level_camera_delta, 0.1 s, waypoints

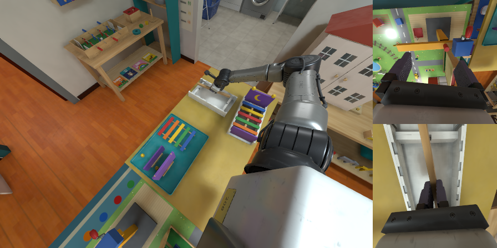R 186 684 603, -17 92 34, 49 -22 84, 11. L -368 466 -279, -4 100 9, 76 -2 65, 94. Base. Head -57 64. Camera 795, 0 90 43, 100 0 0

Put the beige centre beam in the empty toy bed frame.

R506516496502512499489 L500500500 B500500500 E501500
